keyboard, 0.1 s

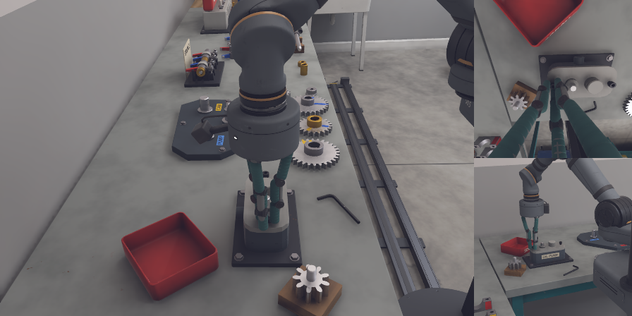R 24 442 514, 1 100 0, -61 0 79, 12. Camera 520, -3 54 84, 100 5 0

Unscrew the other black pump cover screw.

> q13 x12
